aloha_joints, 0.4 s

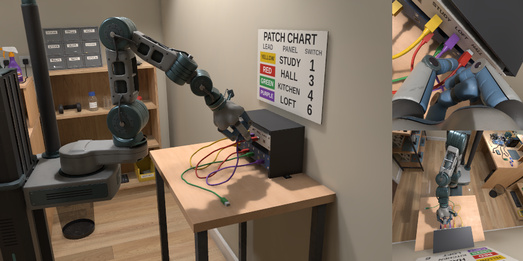R joints 9 10 -9 139 -16 14 73, 613 -61 976, 61 7 -79, 12 -99 0, 2, tips 0 -12 158, -15 0 129, 0 10 157, 23 0 97. Torso joints 563. Base. Camera 233 -1149 1372, 18 94 -30, 98 -20 -4
[0.150, 0.171, -0.151, 2.422, -0.272, 0.253, 1.278, 0.01, 0.000, -0.012, 0.158, -0.015, 0.000, 0.129, 0.000, 0.010, 0.157, 0.023, 0.000, 0.097, 0.563, 0.000, 0.000, 0.000]

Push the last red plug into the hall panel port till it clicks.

[0.141, 0.168, -0.116, 2.390, -0.264, 0.249, 1.285, 0.00, 0.000, 0.008, 0.145, -0.018, 0.000, 0.127, 0.000, -0.007, 0.148, 0.024, 0.000, 0.098, 0.563, 0.000, 0.000, 0.000]
